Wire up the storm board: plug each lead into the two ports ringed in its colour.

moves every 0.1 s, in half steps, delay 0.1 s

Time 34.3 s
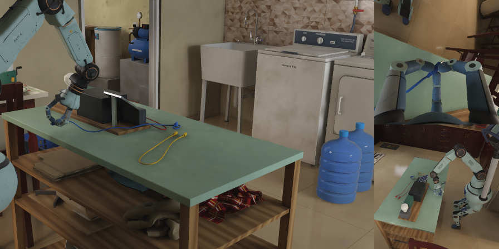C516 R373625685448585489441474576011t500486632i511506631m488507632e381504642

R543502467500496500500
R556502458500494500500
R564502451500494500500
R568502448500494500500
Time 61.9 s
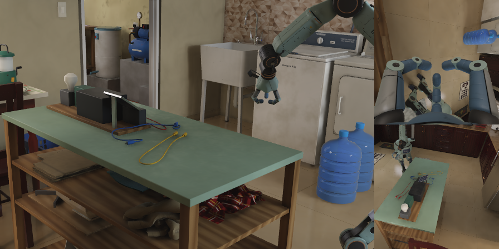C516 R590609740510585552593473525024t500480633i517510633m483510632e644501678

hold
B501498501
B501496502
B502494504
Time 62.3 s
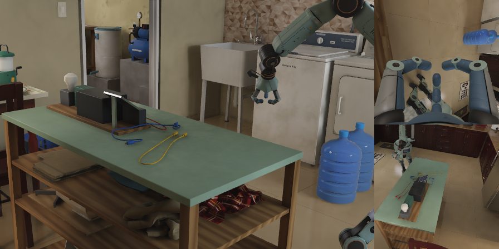C516 R589609740510585552593473526024t500480633i517510633m483510632e644501678

B503492505
B503490505
B504489506
B505487508
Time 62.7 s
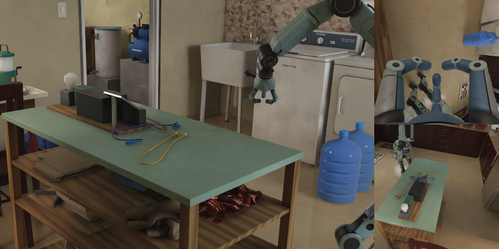C516 R587609742509585552593473527024t500480633i517510633m483510632e643501681

B505485509
B505483510
B506482511
B507481512
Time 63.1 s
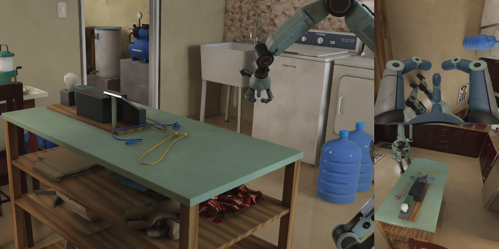C516 R582609745508585552592473530024t500480633i517510633m483510632e640501686

B508479512
B508477513
B508476514
B509474516
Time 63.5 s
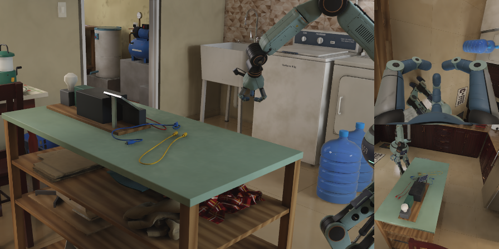C516 R575609749506585553591473533024t500480633i517510633m483510632e635501692

B510473516
B510472517
B510471517
B511469518
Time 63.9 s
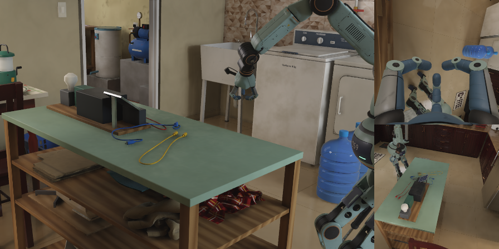C516 R565609755503585553589473538024t500480633i517510633m483510632e629501701

B511468519
B512467520
B512466520
B513464521
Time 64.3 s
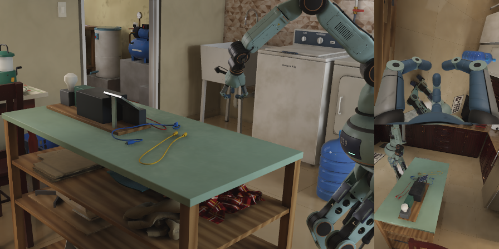C516 R554609761500585553586473543024t500480633i517510633m483510632e621501710

B513464522
B513464522
B513463522
B514462522
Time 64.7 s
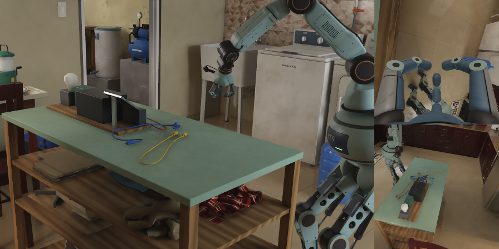C516 R541609767496585553583473549024t500480633i517510633m483510632e611501720

B514462522
B514461523
B514461524
R500500500 B514461524
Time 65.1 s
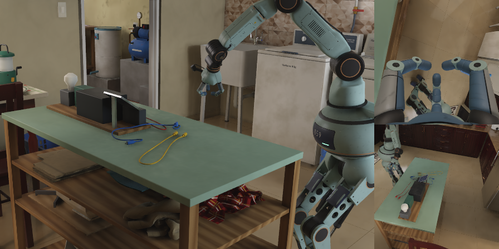C516 R526609772492585552579473555024t500480633i517510633m483510632e600501731

B514460524
B514460523
B515460524
B515460524
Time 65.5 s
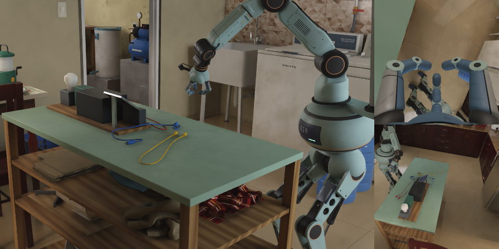C516 R512609776489585552575473560024t500480633i517510633m483510632e588501740

B514460524
B514460523
B514461523
B514461523
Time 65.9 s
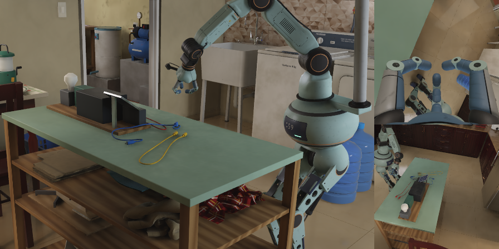C516 R498609779485585551571473565024t500480633i517510633m483510632e575501749

B514462523
B514463522
B513463522
B513463522
